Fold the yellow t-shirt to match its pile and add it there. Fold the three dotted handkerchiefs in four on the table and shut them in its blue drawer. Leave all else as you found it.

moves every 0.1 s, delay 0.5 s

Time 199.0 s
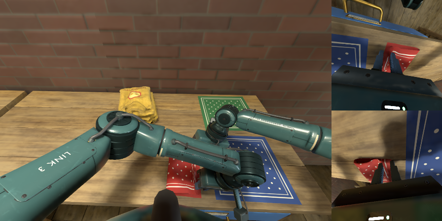C542 R531633324472595483596528497024e605569291 L530633301473595517404472499023e470566304 E500542

R487498500499500497508 L487498500500501498508
R486500500 L486500501
R485500501500500500509 L485501501500500500508
R484500501 L484501501e485495502
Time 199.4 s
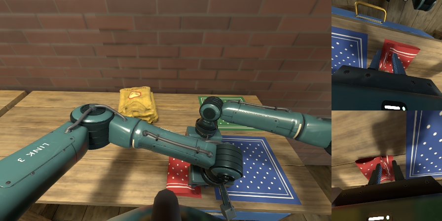C542 R529628325494598483600505496034e596564299 L528628302496598518400495503035e455566308 E500542

R486500501 L486500501e487497501
R492500500 L492500500e493499500
hold
hold
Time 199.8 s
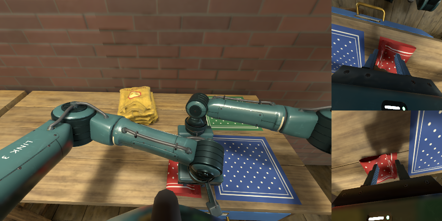C542 R523627325500598482600500496050e590564303 L522627302501598518400500504051e448565309 E500542

R500501500
hold
hold
hold
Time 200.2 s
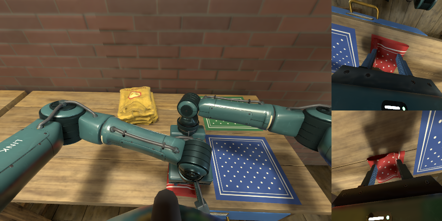C542 R519627325500598482600499496055e587565304 L517628302501598517400500504054e444565309 E500542

hold
R500500499
hold
R500500500
hold
B500499500
B499496500
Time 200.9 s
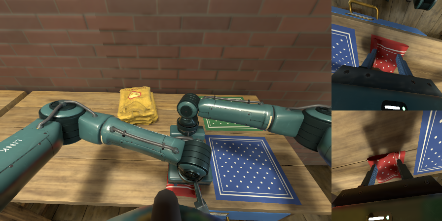C542 R518627325500598482600500496055e587565304 L517628302501598517400500504054e444565309 E500542

B499491499
B499486498
B498481498
B498477497
B497474497
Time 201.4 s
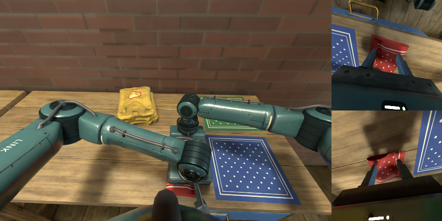C542 R519627325500598482600499496055e587565304 L517628302501598517400500504054e444565309 E500542

B497471497
B497468497
B497466496
B497465496
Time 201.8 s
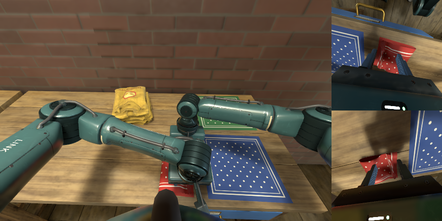C542 R518627325500598482600499496055e585565304 L517628302501598517400500504054e443565309 E500542

B497464496
B496464496
B496464496
B497465496
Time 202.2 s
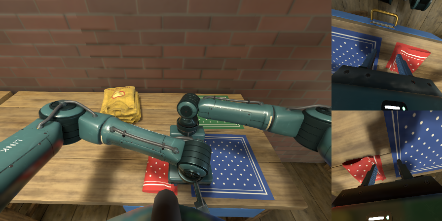C542 R518627325500598482600500496055e587565304 L517628302501598517400500504054e444565309 E500542

B497468496
B497470496
B497473497
B498476498
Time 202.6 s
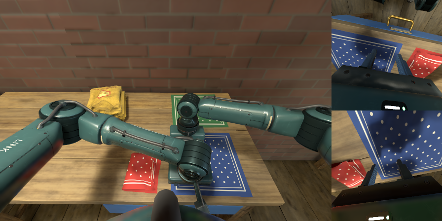C542 R518627325500598482600500496055e587565304 L517628302501598517400500504054e444565309 E500542

B498480498
B499484498
B499489498
B499494499
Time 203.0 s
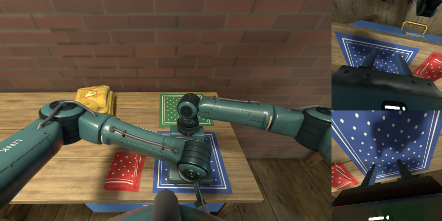C542 R518627325500598482600500496055e587565304 L517628302501598517400500504054e444565309 E500542

hold
hold
hold
hold
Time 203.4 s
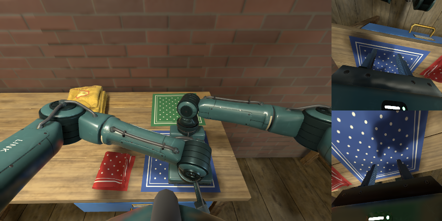C542 R518627325500598482600500496055e586565304 L517628302501598517400500504054e444565309 E500542

R507496507501506499497 L488495504499506501500
R514491515502512498500 L477490507499512502496
R515490517502514498500 L473489510499514502500
R515491516502514498497 L474490511499514502495
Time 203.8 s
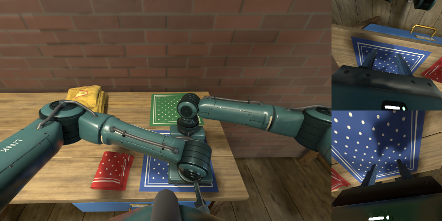C542 R518627325500598482600500496055e587565304 L517628302501598517400500504054e444565309 E500542

R515491516502514498500 L476491512499513502500
R514492516502514498500 L478492512498513502500
R513493515502513498500 L479492513498514502500
R512494514502513498496 L480493514499514502496
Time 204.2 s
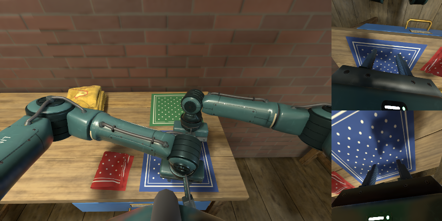C542 R523624330499599484598498481052e590563303 L509624305501599516402498519050e435561310 E500542

R511495514502514498500 L482494515499514502500
R510496514502514498500 L484496515499514503500e486489497
R509497513502514498500 L486497516499514503500e490489498
R508498512502514498500 L488499517499513502500e492492498
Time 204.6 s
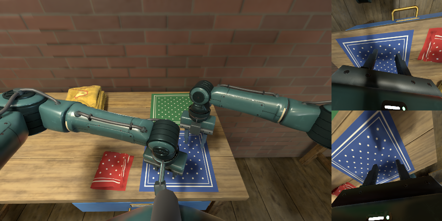C542 R529620337499599487592496461049e592561302 L499621310501599513408496539049e424556308 E500542

R507500511502514498500 L490500519499514501500
R506500511501514498497 L491500520499515501497
R506501510501514499500 L492500522498515501500
R506501510502515499500 L492501524498515501500
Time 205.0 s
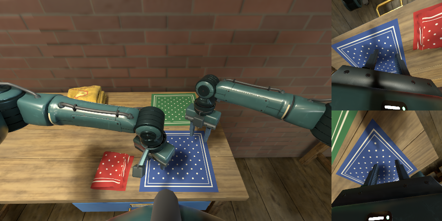C542 R534618344499600491579495439045e593559302 L491618318500599511420494560045e417551307 E500542

R506502510502515499500 L493501526499515501500
R505502509502515499500e500496501 L494502527499515501500
R504502509502515499500e499497501 L494502527499515501500
R504502509502515499500 L495502527499515501500
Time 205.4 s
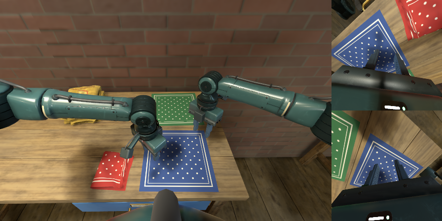C542 R537618348500600493564495423042e593559302 L487618327501600508436494577042e415549306 E500542

R503503508501514499500 L496502527498515501500
R503503508501514499500 L496503525498515501500
R503503508502515499500 L497503523499515501500
R502503508502514499500 L499503521499515501500
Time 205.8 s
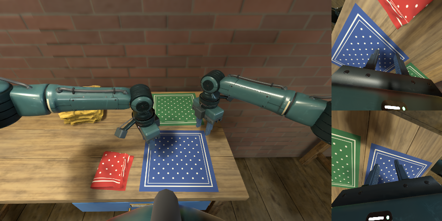C542 R539619353500600496544496410042e593559302 L484619339501600505455496589042e416550306 E500542

R501504508501512500500 L500504520499512501500
R500506508501509500500 L500506518500509500500
R500508507501507500500 L500508516500508500500
R500509506501507500500 L500510515500507500500
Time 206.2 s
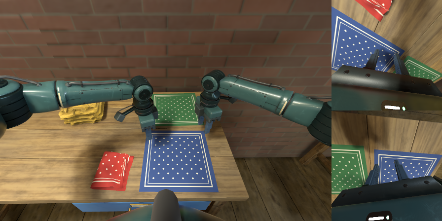C542 R540621356500600497525498403042e592560303 L482620349500600502474498597042e420551308 E500542

R500511506501507500500 L502511514500507500500
R500511506501507500500 L502510513500507500500
R500507503 L501506508500504500500
hold
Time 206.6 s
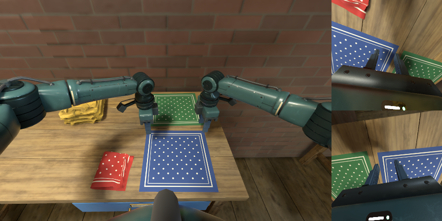C542 R541623359500600499510499401042e590561303 L482623357500600501490499600042e426553309 E500542

hold
hold
R501505501 L499506500
R502510501 L499512501e503503500
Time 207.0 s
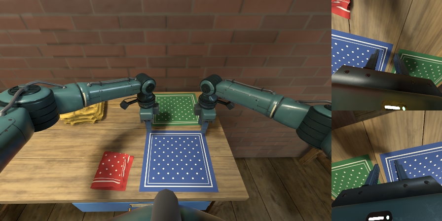C542 R541627361500600500501500400042e588563304 L483627362500600500499500600042e431555310 E500542

R501512501 L500514501
R501511501 L500511501
R501509500 L500510500
R500508500 L500510500
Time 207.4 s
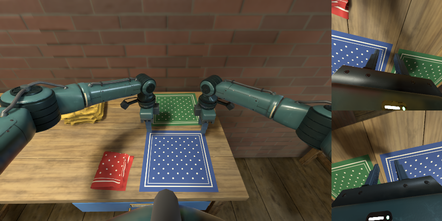C542 R541628362500600500501500400042e588564304 L483628362500600500499500600042e431556310 E500542

R500508500 L500509501
R500508500 L500507501
R500507500 L500506500
R500506500 L500506500
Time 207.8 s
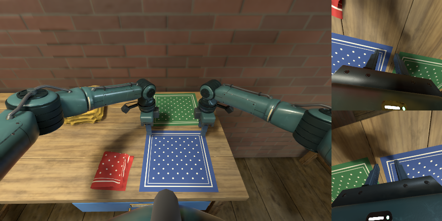C542 R542633362500600500501500400042e587566303 L483634362500600500499500600042e433558310 E500542

R500505500 L500506500
R500504500 L500504500
L500503500
hold
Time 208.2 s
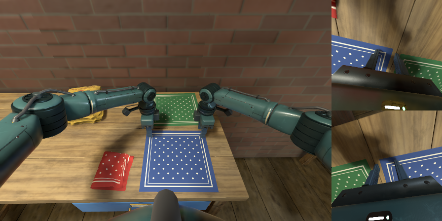C542 R541636362500600500501500400042e586568303 L482637362500600500499500600042e434560309 E500542

hold
R500504499500501500496 L500503499500500500496
R500504498500501500491 L500503497500500500491
R500504497 L500503497
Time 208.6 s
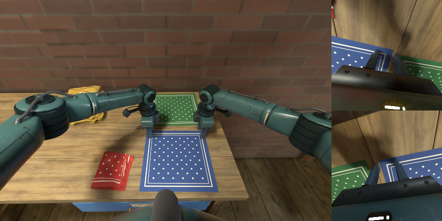C542 R541637362500600500501500400042e586568303 L482638363500600500499500600042e434561310 E500542

R501504498500500499495 L500503498500500500496
R501504497 L500503497
R501504497500500500495 L499503497500500500495
R501504496500500500500 L499503497
R501504497500500500495 L499503498500500500495
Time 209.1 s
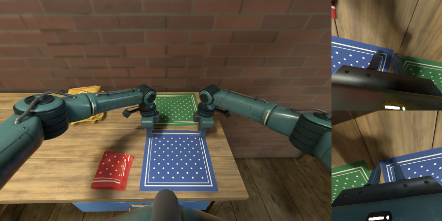C542 R541637361500600500500500400030e586568303 L483638362500600500499500600029e434561310 E500542

R501504497 L499503497
R501504497500500499496 L499503498500500500496
R501504496 L500503497
R501504497500500500496 L500503497500500500495
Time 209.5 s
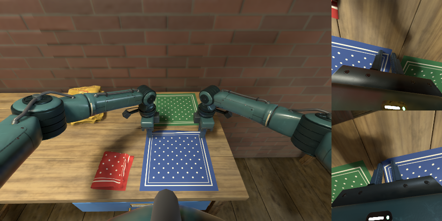C542 R541637361500600500501500400024e587568303 L483638361500600500499500600024e433561309 E500542

R501504496e503498500 L500503497
R501504497499500500497 L499503498500500500497
R501504496 L499503497
R501504497500500499495 L499503498500500500495
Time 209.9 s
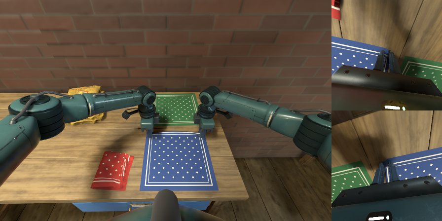C542 R541637359500600500501500400011e588568302 L483638359500600500499500600010e432561309 E500542

R501504497 L500503497
R501504497 L500503497
R500504497
L499503498
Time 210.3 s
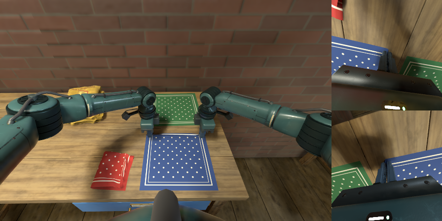C542 R541637358499600500501500400005e589567302 L483638358500600500499500600003e431561309 E500542

hold
hold
hold
R501496495501500500500 L500496496501500500500
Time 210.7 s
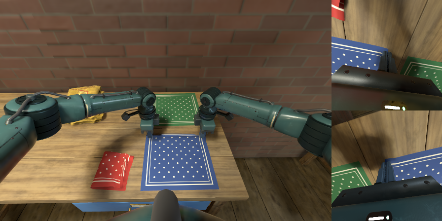C542 R541637357500600501501501400002e590567302 L483638358500600500499500600002e430561309 E500542

R500489492502500500500 L500488492503500500500e489487501
R500484491503500500500 L500484490504500500500e488486501
R500485489504500500500 L500486488503500500500
R500487489504500500500 L500487488503500500500
R500487489503500500500 L500486488503500500500
